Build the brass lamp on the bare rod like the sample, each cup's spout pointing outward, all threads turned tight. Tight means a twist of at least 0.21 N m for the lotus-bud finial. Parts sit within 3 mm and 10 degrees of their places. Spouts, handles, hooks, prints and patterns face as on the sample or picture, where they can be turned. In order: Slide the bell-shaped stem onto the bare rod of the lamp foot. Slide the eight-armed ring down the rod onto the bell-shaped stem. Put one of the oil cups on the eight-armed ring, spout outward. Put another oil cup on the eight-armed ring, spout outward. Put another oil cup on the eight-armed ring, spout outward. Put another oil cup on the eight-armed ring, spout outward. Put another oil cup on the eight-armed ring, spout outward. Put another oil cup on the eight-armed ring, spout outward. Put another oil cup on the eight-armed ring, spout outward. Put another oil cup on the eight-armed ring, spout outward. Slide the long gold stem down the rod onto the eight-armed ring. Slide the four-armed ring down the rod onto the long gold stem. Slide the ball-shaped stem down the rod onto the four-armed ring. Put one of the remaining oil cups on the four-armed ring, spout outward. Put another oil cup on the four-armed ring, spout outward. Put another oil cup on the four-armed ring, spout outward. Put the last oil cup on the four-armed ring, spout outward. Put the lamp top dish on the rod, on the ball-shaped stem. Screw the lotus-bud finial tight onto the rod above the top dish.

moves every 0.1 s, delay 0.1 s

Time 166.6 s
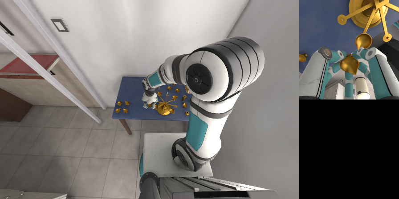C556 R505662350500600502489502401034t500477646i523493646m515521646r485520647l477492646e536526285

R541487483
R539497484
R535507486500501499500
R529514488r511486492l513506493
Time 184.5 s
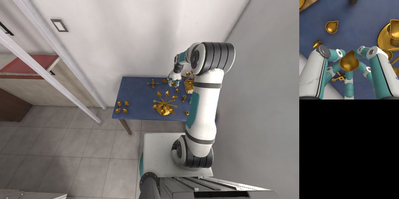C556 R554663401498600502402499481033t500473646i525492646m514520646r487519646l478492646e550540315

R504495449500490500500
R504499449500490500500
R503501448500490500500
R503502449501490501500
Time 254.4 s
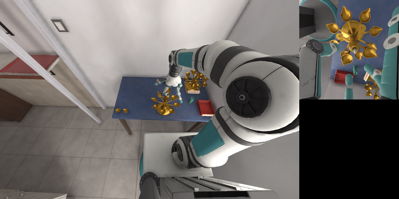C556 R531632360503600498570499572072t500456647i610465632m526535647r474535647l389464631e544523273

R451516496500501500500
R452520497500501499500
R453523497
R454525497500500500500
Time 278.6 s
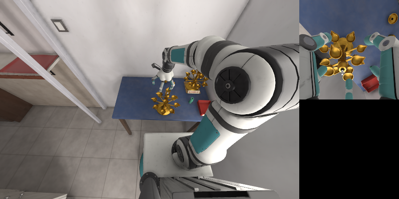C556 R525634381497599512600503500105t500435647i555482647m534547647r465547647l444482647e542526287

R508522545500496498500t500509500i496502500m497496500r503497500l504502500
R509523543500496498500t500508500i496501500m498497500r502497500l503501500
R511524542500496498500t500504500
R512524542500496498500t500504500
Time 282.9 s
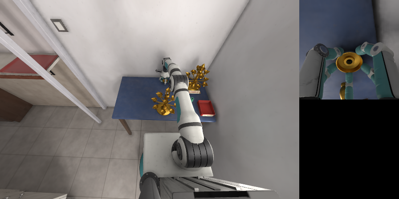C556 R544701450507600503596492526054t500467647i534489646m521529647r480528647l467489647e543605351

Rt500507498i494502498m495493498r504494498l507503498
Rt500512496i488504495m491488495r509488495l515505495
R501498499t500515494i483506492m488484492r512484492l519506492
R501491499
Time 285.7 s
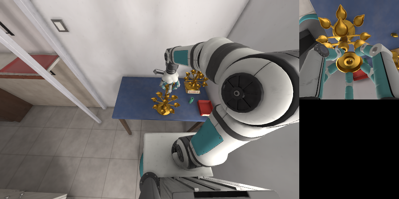C556 R534630365508600504596491528050t500470646i532490646m521528646r480527646l468490646e545523271

R501499497
hold
hold
hold
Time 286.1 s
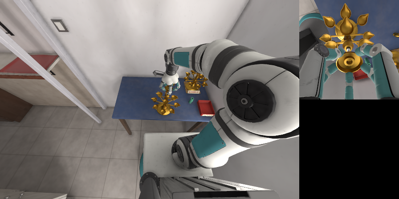C556 R534629363508600503595492529050t500470646i532490646m521528646r480527646l468490646e545523271

hold
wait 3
R501506500
R500513500501500499500
R500517499i485503494m487485492l516507493
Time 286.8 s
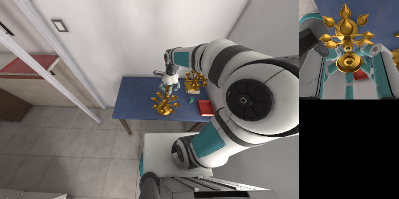C556 R534632364508600503595491529050t500470646i532490646m521528646r480527646l468490646e545523272

R500516499501500499500
R501515500
R501515499
R501512499
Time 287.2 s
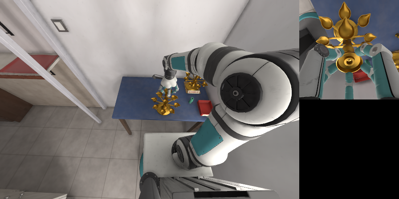C556 R533639364509599504595490528050t500470646i532490646m521527646r480527646l468490646e544524276

R501508499500500500500
R501504499
hold
hold
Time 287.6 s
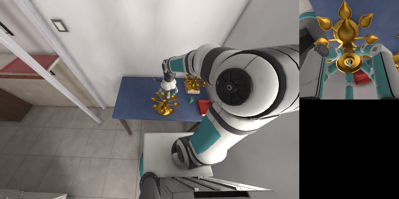C556 R533642364510599504595490528050t500470646i532490646m521528646r480527646l468490646e544524278

Rt500506498i493502498m493492497r506492497l509503497
Rt500501500i499500500m499500500r500499500l501500500
Rt500499500i501500500m500501500r500501500l499500500
Rr500501500
Rt500499500m500500499l499500500
Ri501499500m500501500r499501500
Rt500495500i505498500m503504500r497504500l495499500
Rt500491500i507497500m505507500r495506500l493498500
Rm503505500r496504500l495498500
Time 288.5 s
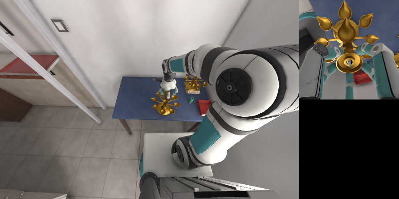C556 R533642363510599504595490528059t500465647i536489646m523531646r478531646l464489646e544524278

Ri502499500m501502500r499502500l498499500
Rm499499500
Rr501499500
R501496499r500499500
R501489499500499500500
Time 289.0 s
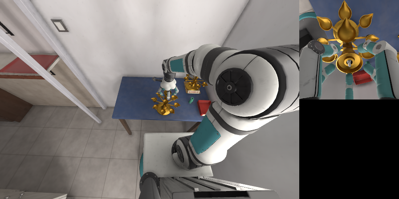C556 R533642363510599504595490528067t500459647i540487646m525534646r476534647l460488647e544524277

R502483503500496500500
R503481509499492500500
R506485518498487500500
R508493529498483501500
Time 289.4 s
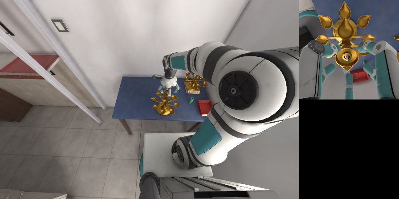C556 R534635367509599504592490537067t500459647i540487646m525534646r475533647l460488647e544524278

R510502539498480501500
R511510545498477500500
R511515547498475500500
R512517547498474501500
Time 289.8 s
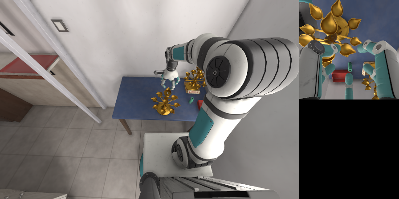C556 R538638384507600503576493565067t500459647i540487646m525534646r475533647l460488647e543529295

R512518546498474501500
R513519545499475501500
R514520544499475501500
R517522542499474501500
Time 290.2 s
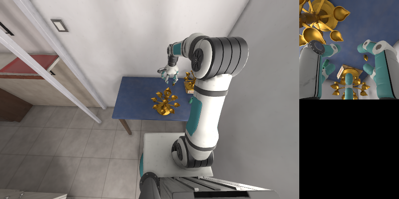C556 R543646405505600501545497589067t500459647i540487646m525534646r475533647l460488647e544540315

R519525540499474501500
R521527538500475501500
R522529534500474501500
R525531530500474501500
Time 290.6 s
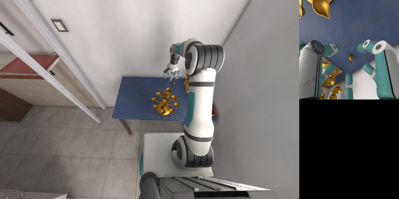C556 R551658422503600500508499600067t500459647i540487646m525534646r475533647l460488647e548555331

R527534526500475501500
R528537522500475501500
R525537518500475501500
R521536514500477501500
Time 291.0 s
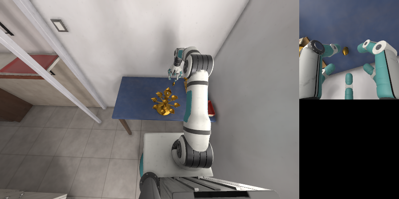C556 R562674434501600499469501595067t500459647i540487646m525534646r475533647l460488647e554572342

R514531510500482501500
R507523505501488500500
R502512501501493500500
R500504499
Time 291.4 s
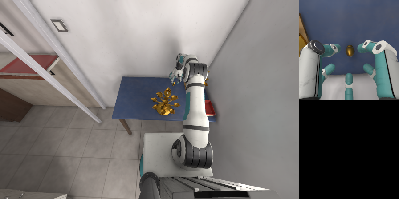C556 R567687438500600499447501585067t500459647i540487646m525534646r475533647l460488647e556582345

hold
hold
hold
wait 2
R500498498
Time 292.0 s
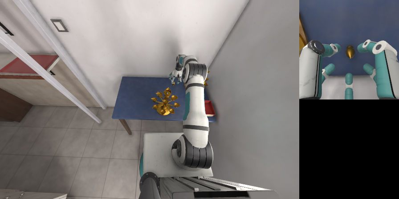C556 R567687438500600499446500584067t500459647i540487646m525534646r475533647l460488647e556582346

hold
hold
hold
R500508499500499500500t500504500i497501500m498498500r502497500l503501500
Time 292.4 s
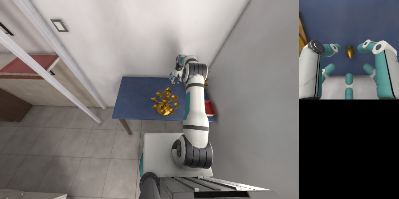C556 R567687438500600499446500584067t500459647i540487646m525534646r475533647l460488647e556581346

R499516500t500505500i496501500m497497500r503496500l505501500
R498521500t500505500i496501500m497497500r503496500
R498522500t500505500i496501500m498497500r503496500l505501500
R499519499t500505500i496501500m498496500r503496500l505501500
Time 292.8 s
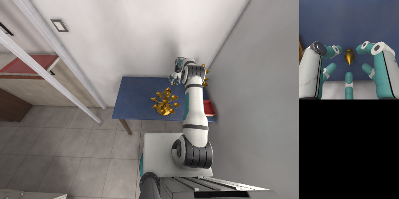C556 R566696438500600499445501584057t500465647i535488646m522530646r479529647l465489647e556587347

R500513499t500505500i496502500m498496500r503496500l505502500
R500505499501499500500t500505500i496502500m498497500r503496500l505502500
Rt500505500i496501500m497497500r503496500l505502500
Rt500505500i496501500m497497500r503496500l505501500
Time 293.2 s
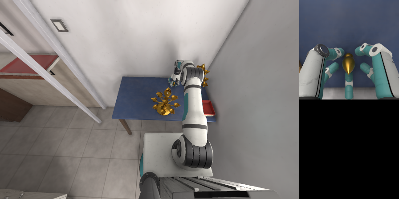C556 R566700438500600500445500583045t500471647i531490646m519527646r482524647l471491647e556589348

Rt500505500i496501500m497497500r503496500l505501500
Rt500505500i496501500m498496500r503496500l505502500
Rt500505500i496501500m498496500r503496500l505502500
Rt500505500i496501500m498496500r503496500l505502500
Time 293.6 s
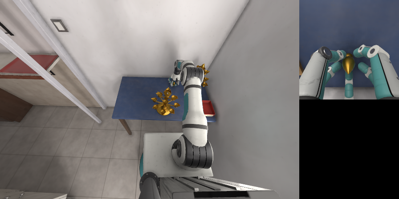C556 R566700438500600500445500583034t500477647i526491646m517522646r485520647l477492647e556589348

Rt500505500i496502500m497497500r503496500l505502500
Rt500500499i496502500m497497500r503496500l505502500
Rt500498500i496502500m497497500r503496500l505502500
Ri496501500m497496500r500500499l501500499
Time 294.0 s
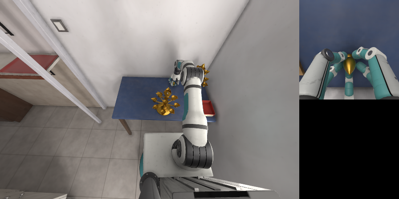C556 R566699438500600500445500583027t500479647i522493646m513519646r488516647l482494647e556589348

Ri495501500m497496500l500500499
Ri500499500m497496500
Rt500504498i495502497m498496497r504494497l507502497
Rt500509496i489504494m494491494r509488494l515505493
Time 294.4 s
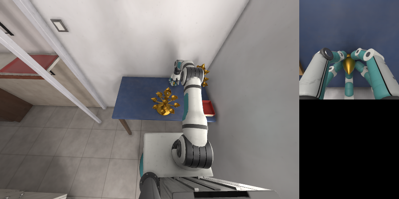C556 R566700438500600500445500583024t500479647i520493647m511516647r488516646l481493647e556589348

R501498499t500514493i482506490m490486489r512483490l521507488
R501492499500498500500t500513493i481506489m489485489r511484490l520507488
R500483499500495500500
R499472497500488500500m489486490
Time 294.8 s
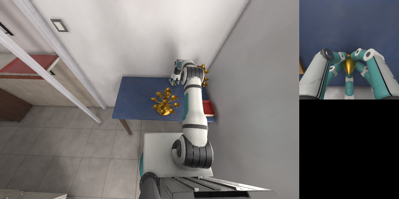C556 R566697438500600500442500581021t500481646i519493646m511515645r490515646l483494646e556587347

R498464495500481500500
R497456491500475500500
R495451486500471500500
R492450480500469500500
